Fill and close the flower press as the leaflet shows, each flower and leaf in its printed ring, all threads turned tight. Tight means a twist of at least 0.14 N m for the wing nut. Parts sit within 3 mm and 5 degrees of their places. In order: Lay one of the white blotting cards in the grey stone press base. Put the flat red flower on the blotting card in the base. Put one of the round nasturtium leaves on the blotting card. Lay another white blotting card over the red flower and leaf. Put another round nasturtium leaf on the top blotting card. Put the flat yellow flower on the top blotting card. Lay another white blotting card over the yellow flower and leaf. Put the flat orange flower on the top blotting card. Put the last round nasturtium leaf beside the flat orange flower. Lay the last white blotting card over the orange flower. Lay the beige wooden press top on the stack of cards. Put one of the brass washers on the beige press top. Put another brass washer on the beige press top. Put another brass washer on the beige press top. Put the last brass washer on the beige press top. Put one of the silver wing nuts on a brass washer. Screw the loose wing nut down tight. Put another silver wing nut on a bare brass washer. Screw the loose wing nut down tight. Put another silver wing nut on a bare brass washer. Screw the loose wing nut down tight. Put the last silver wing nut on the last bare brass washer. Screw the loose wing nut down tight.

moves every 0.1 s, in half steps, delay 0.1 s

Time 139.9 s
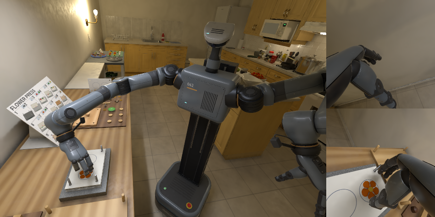C532 R424645356500600499575499434061t517508623i527586625m506585625r487540566e448590445 L610607312500600500458500591096t517513622i529394623m506393625r482393621e668539390

Re512538493
Re513536490
Re516538487
Re519538483
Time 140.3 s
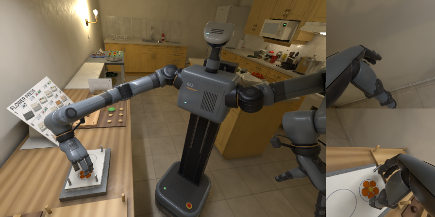C532 R424645356500600499575499434061t517508623i527586625m506585625r487540566e450598444 L610607312500600500458500591096t517513622i529394623m506393625r482393621e668539390

Re519530483
hold
hold
hold
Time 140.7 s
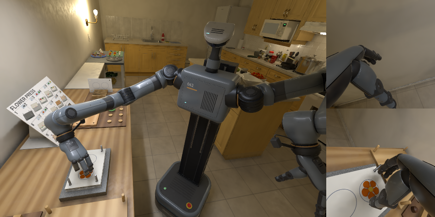C532 R424645356500600499575499434061t517508623i527586625m506585625r487540566e454604441 L610607312500600500458500591096t517513622i529394623m506393625r482393621e668539390

hold
R498478512500502500500
R495460528500506500500
R484470565499514498500
R476492599499520498500
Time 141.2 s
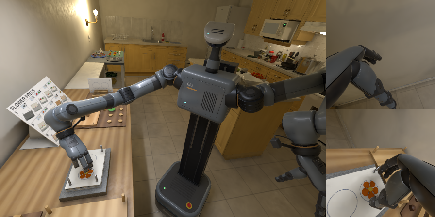C532 R424641358500600499574499432061t517508623i527586625m506585625r487540566e452604445 L610607312500600500458500591096t517513622i529394623m506393625r482393621e668539390

R471504616500524500500
R471508621502524499500
R474510619501526497500
R475508617501526497500
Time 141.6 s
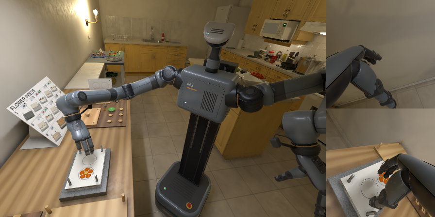C532 R418640381500600499561499421061t517508623i527586625m506585625r487540566e451609469 L609607313500600500458500591096t517513622i529394623m506393625r482393621e667539390

R478508618502524499500
R479508620500524500500
R481508621500524500500
R483508620501524497500
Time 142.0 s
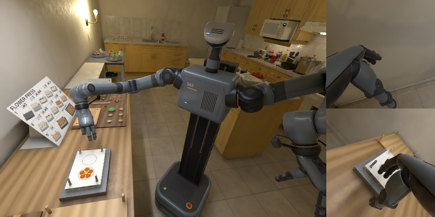C532 R413642407500600498545499411061t517508623i527586625m506585625r487540566e456610493 L610607312500600500458500591096t517513622i529394623m506393625r482393621e668539390

R486508621501524497500
R488510620502524499500
R490510621502524499500
R492508620502524499500
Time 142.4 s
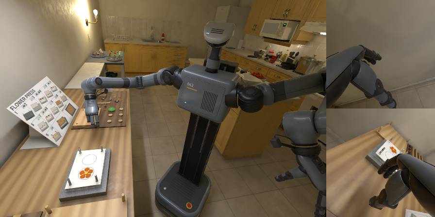C532 R410644433500600498528498404061t517508623i527586625m506585625r487540566e467610512 L610607312500600500458500591096t517513622i529394623m506393625r482393621e668539390

R495510622502524499500
R497510621502524499500
R497510621502524499500
R499510622502524499500
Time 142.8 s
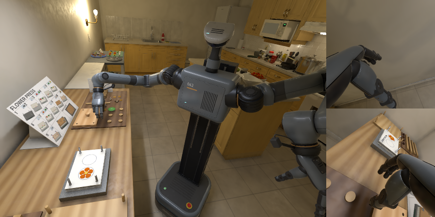C532 R409645458499600498511498401061t517508623i527586625m506585625r487540566e481611524 L610607312500600500458500591096t517513622i529394623m506393625r482393621e668539390

R502510623502524499500
R503508620502524499500
R502510618500522500500
R502514608500520500500
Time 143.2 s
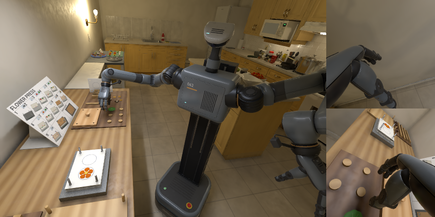C532 R409647485499600499493499400061t517508623i527586625m506585625r487540566e493612531 L610607312500600500458500591096t517513622i529394623m506393625r482393621e668539390

R501526575502514499500
R501534539502508499500
R501526513
hold
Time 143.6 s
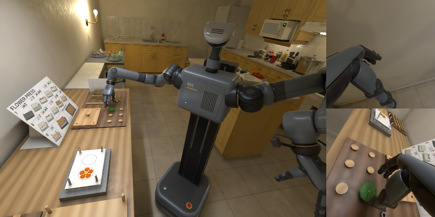C532 R410652502499600499482499402061t517508623i527586625m506585625r487540566e499613533 L610607312500600500458500591096t517513622i529394623m506393625r482393621e668539390

R500500500
hold
hold
hold
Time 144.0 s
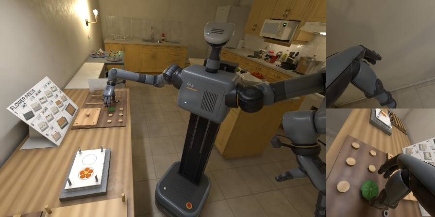C532 R410653502499600499482499402061t517508623i527586625m506585625r487540566e499613532 L610607312500600500458500591096t517513622i529394623m506393625r482393621e667539390

R499516498
R498534496500502500500
R497540499
R498536501
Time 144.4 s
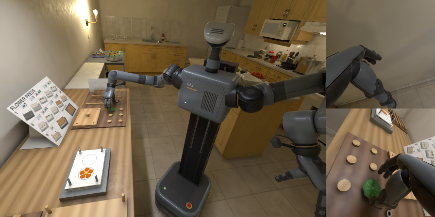C532 R409658501499600499481499402061t517508623i527586625m506585625r487540566e499614532 L610607312500600500458500591096t517513622i529394623m506393625r482393621e668539390

R500532500
R502526499
R500514500
R500504500
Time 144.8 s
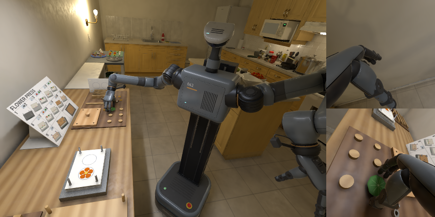C532 R409664502499600499481499402061t517508623i527586625m506585625r487540566e499616530 L610607312500600500458500591096t517513622i529394623m506393625r482393621e668539390

hold
hold
Rt500506500i500497500m500495500
hold
Rt500505500i500496500m500495500
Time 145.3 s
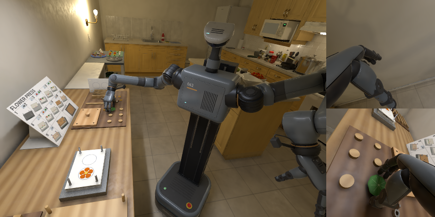C532 R409664502499600499481499402056t517510623i527584625m506583625r487540566e499616530 L610607312500600500458500591096t517513622i529394623m506393625r482393621e668539390

Ri500496500
Rt500501500i500500499m500499500
Rr500500499
Ri500502500
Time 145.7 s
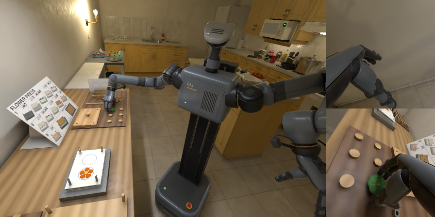C532 R409664502499600499481499402052t517512624i527582624m506580625r487540566e499616530 L610607312500600500458500591096t517513622i529394623m506393625r482393621e668539390

Rt500502500i500500501m500499500
Ri500499500r500500499
hold
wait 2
R500472494
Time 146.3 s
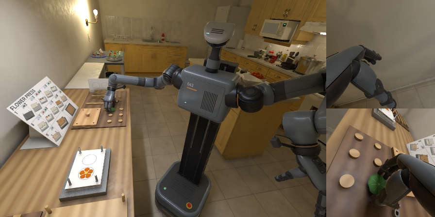C532 R409664502499600499481499402052t517513624i527582624m506580625r487540565e499616530 L610607312500600500458500591096t517513622i529394623m506393625r482393621e668539390

R498446479
R494446440
R493464401
R492476378
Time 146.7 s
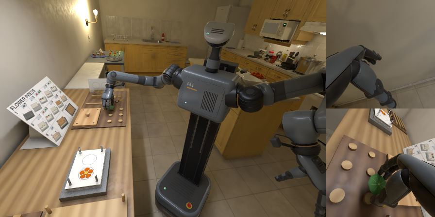C532 R409655493499600499481499402052t517513624i527582624m506580625r487540565e498615531 L610607313500600500458500591096t517513622i529394623m506393625r482393621e667539390

R491482371e463502483
R493486370
R498486371
R501484369498498501500
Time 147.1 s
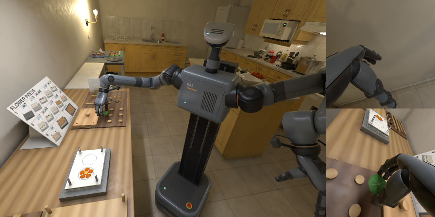C532 R407651465500600500481499402052t517513624i527582624m506580625r487540565e490616527 L610607312500600500458500591096t517513622i529394623m506393625r482393621e668539390

R504484370
R506484370
R508484371
R514484373
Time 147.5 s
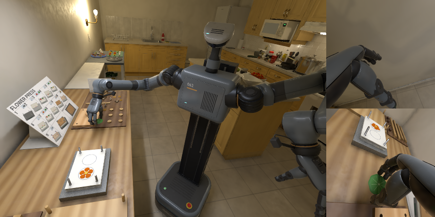C532 R408648438500600499481499402052t517513624i527582624m506580625r487540565e479616519 L610607312500600500458500591096t517513622i529394623m506393625r482393621e668539390

R518484373
R522484371
R525484373
R527484374
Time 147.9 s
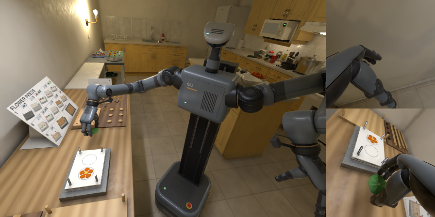C532 R412644410500600499481499402052t517513624i527582624m506580625r487540565e467616507 L610607312500600500458500591096t517513622i529394623m506393625r482393621e668539390

R530486375
R532486376497498499500
R533490382
R524508414
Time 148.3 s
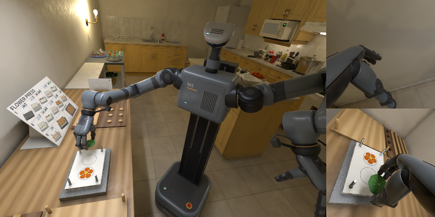C532 R418641384500600499482499402052t517513624i527582624m506580625r487540565e458616489 L610607312500600500458500591096t517513622i529394623m506393625r482393621e668539390

R514528451
R506524482
R501510497
hold
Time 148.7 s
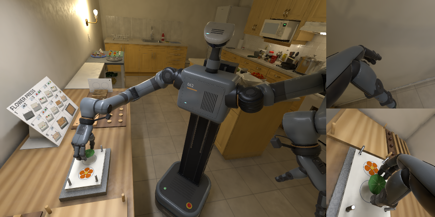C532 R421645374500600499482499402052t517513624i527582624m506580625r487540565e457618479 L610607312500600500458500591096t517513622i529394623m506393625r482393621e668539390

hold
hold
R499514503501502502500
R500528504
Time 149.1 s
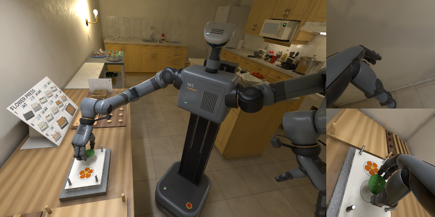C532 R421645374500600498482498402052t517513624i527582624m506580625r487540565e457618479 L610607312500600500458500591096t517513622i529394623m506393625r482393621e668539390

R499534503500502500500
R498530501
R498526501
R501522502
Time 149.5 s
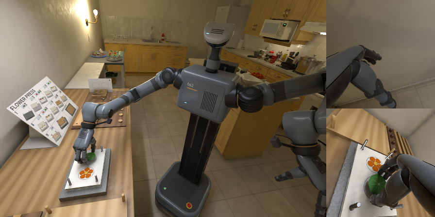C532 R421652375500600499481499402052t517513624i527582624m506580625r487540565e459620480 L610607312500600500458500591096t517513622i529394623m506393625r482393621e668539390

R501512502
R500504500
hold
hold
Rt500501500
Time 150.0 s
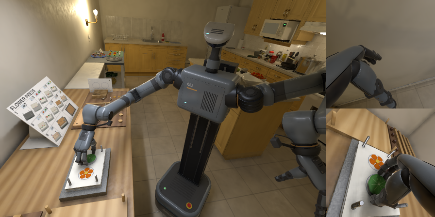C532 R421654375500600499481499402052t517513624i527582624m506580625r487540565e460621480 L610607312500600500458500591096t517513622i529394623m506393625r482393621e668539390

hold
Rt500499500i500501500m500501500
Rt500498500i500502500m500502500
Rt500498500i500502500m500502500
Ri500501500m500502500
Rt500499500r500500501
